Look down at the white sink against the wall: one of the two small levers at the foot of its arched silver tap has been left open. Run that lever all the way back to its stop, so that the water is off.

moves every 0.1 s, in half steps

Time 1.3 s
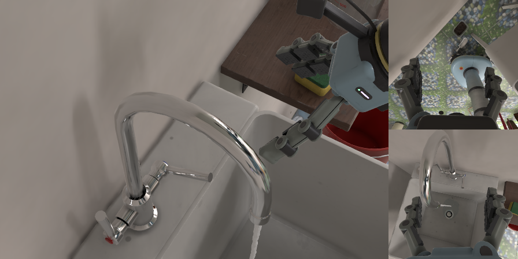C558 R522646349439578515528504596104e606590402 L547711177501600500476500597104e620679195

R500500500500500500483
R507506507504502498500
R519516519510504495466
R526538530516508493500
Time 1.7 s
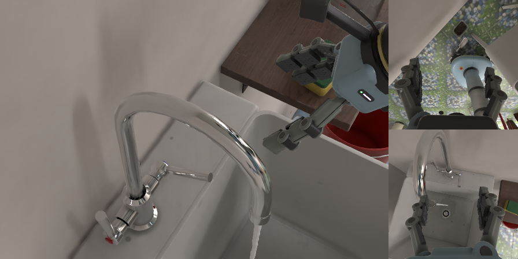C558 R523647350440578518529501596085e606594403 L547711177501600500476500597104e620679195

R526562537519510493468
R511580535514510497500e502558504
R493590524502506504481e514616504 Le500500500
R481596516493504507500e530656497
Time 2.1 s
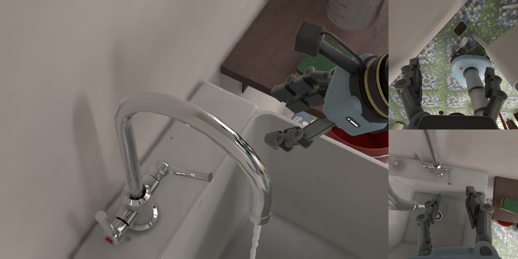C558 R525665357442577527535494594042e606610404 L547711177501600500476500597104e620680195

R476596513490504513500
R475600510489504514500
R473598507491504515500
R471596506492504516500
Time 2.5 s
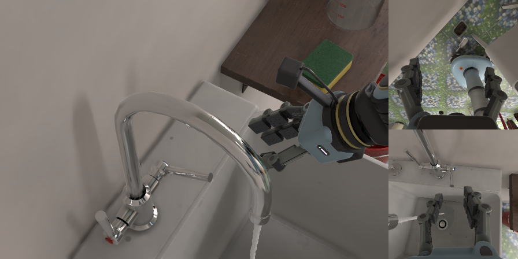C558 R519685359436573523538504593040e615640399 L547711177501600500476500597104e620679195

R471596506493506519500
R476584504494504517500
R484566500496502514500
R492540498499502509500
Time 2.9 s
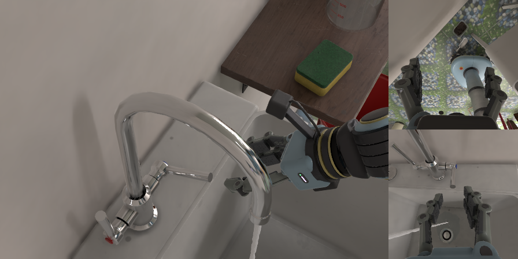C558 R515701360429567522540511591040e624662386 L547711177501600500476500597104e620679195

hold
R498502499501500503500
hold
hold
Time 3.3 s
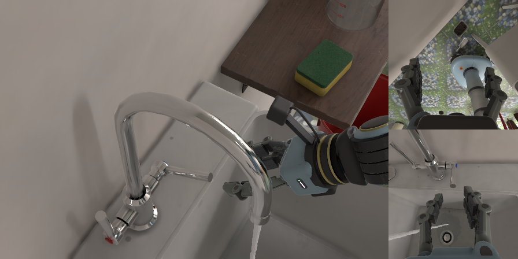C558 R514702359428566523540511591040e625665384 L547711177501600500476500597104e620679195

R488506504
R470518510500500500496
R455528517
R449532518499500502493
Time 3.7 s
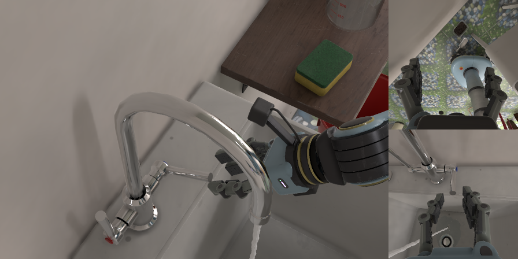C558 R508706362429566523540511591034e623668380 L547711177500600500476500597104e620679195

R453528516
R461522514500500500496
R473514509
R484508507
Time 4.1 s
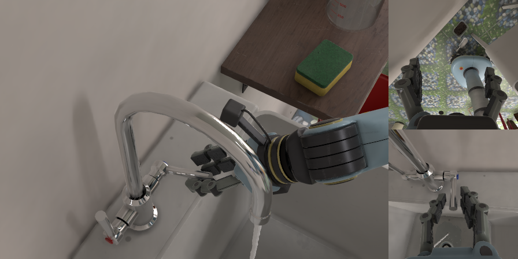C558 R500711364429566523540511591029e617672374 L547711177501600500476500597104e620679195

R493504503
hold
hold
R500500500500500500480
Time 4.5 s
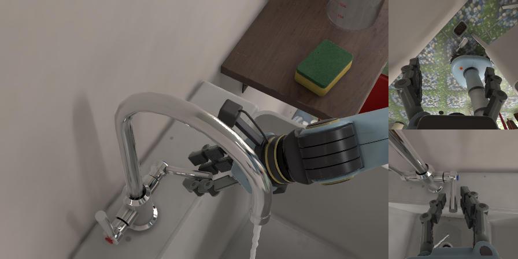C558 R500711365429566523540511591029e617672374 L547711177501600500476500597104e620679195

hold
hold
R503498499
hold
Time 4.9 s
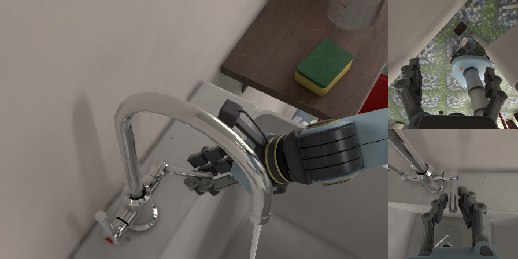C558 R500711365429566523540511591016e617672374 L547711177501600500476500597104e620679195

hold
hold
hold
hold
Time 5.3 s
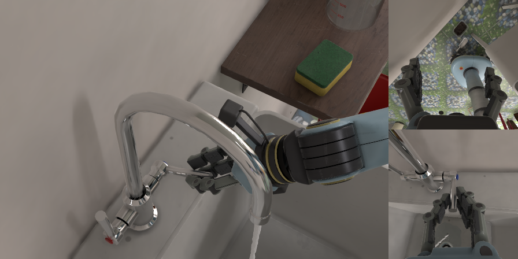C558 R500711365429566523540512591013e617672374 L547711177501600500476500597104e620679195

R496490502498500499500
R490476505496500495500
R481462512494500491500
R471456517495500490500
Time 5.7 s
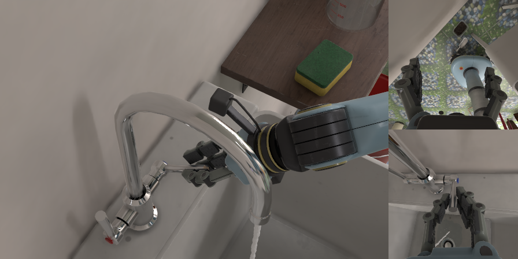C558 R498707366432571520540513591013e614669376 L547711177501600500476500597104e620679195

R462458524495500490500
R457466528494500487492
R456474529493500489500
R457482528494500491500
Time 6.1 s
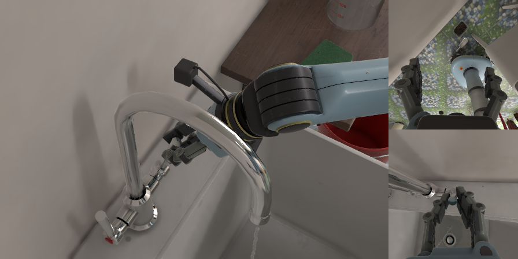C558 R491701370440579515542514590013e604665376 L547711177500600500476500597104e620679195

R465490523496500495500
R473494517
R484494511
R484494511502502504500
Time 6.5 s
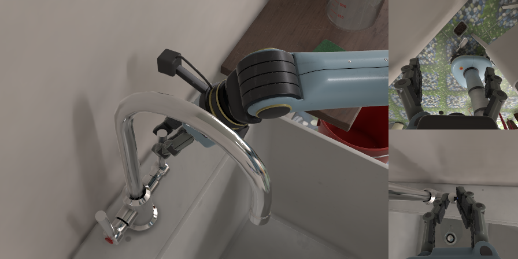C558 R488701372443581514542515590013e599664375 L547711177500600500476500597104e620679195

hold
hold
R491496506504500505511 L499500502
R495498504504500505519
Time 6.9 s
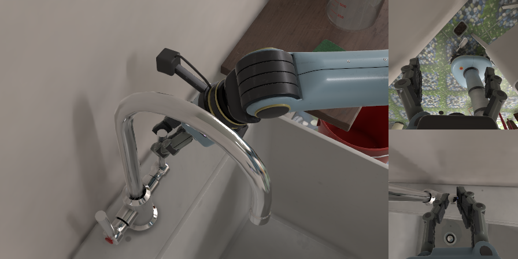C558 R488701372443581514542514590015e598663374 L547711177500600500476500597104e620679195

R499500502
hold
R504496498 L503498499
R504496498500500500506
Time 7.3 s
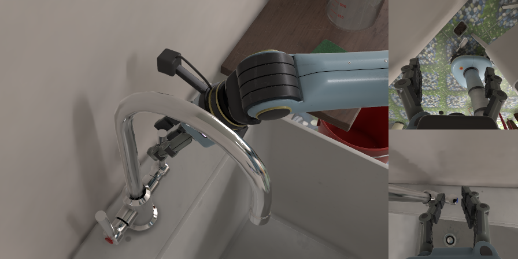C558 R487701372441580515542514590032e599664375 L547711177501600500476500597104e620679195

R515486495
R531472491500500500512
R552458487
R566450484500500500520
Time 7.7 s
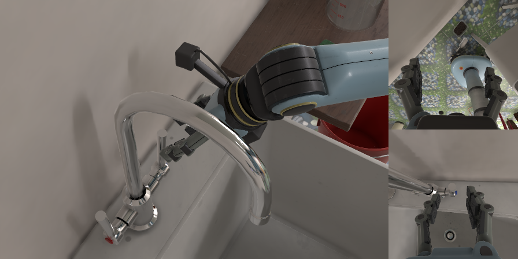C558 R495694370441579515542514590052e603661380 L547711177501600500476500597104e620679195

R580452481500500500500
R586460478500500500522
R587472476
R579482478498498499516
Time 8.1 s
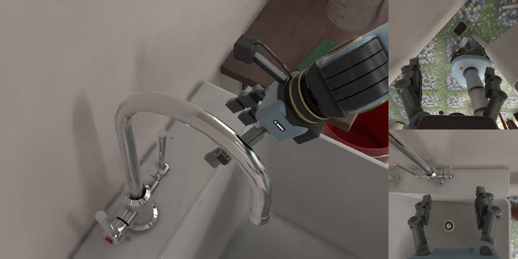C558 R512687366440579516543514589079e613642397 L547711177501600500476500597104e620679195

R561494481
R540500485498498496500
R520500491
hold
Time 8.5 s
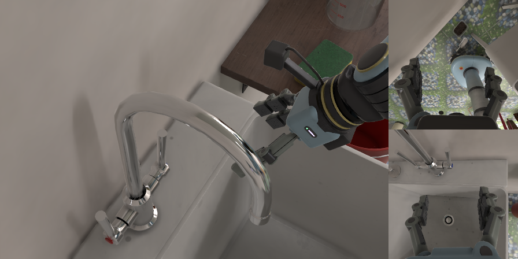C558 R519686364441579515542514590086e610616404 L547711177501600500476500597104e620679195

hold
R502500501
hold
L501500498
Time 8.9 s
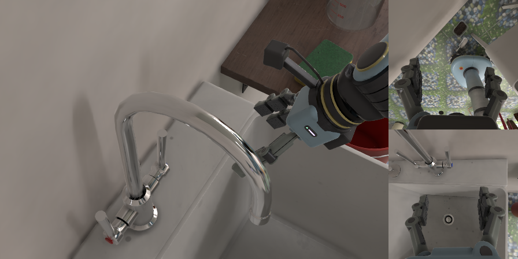C558 R519687364441579515542514590086e609614404 L547711177501600500476500597104e620679195

hold
hold
hold
hold
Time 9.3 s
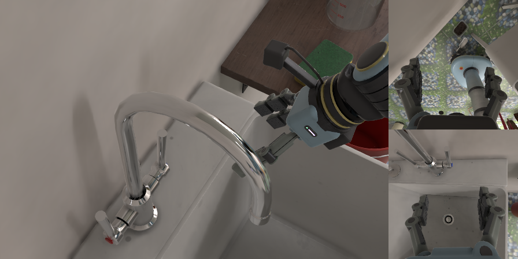C558 R519687364441580515542514590086e609614404 L547711177501600500476500597104e620679195

hold
hold
hold
hold
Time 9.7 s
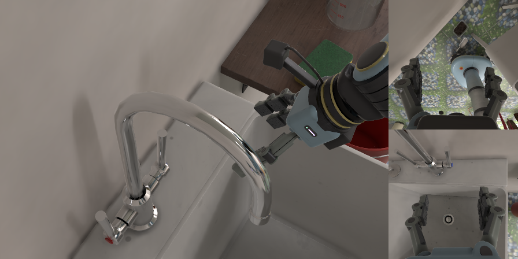C558 R519687364441579515542514590086e609614404 L547711177501600500476500597104e620679195

hold
hold
hold
hold
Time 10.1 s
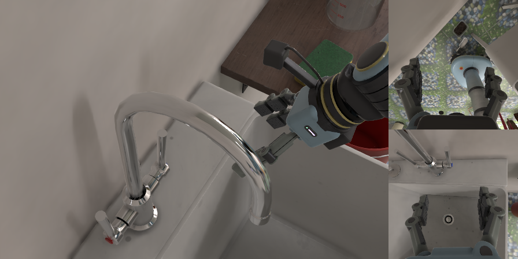C558 R519687364441579515542514590086e609614404 L547711177501600500476500597104e620679195

done
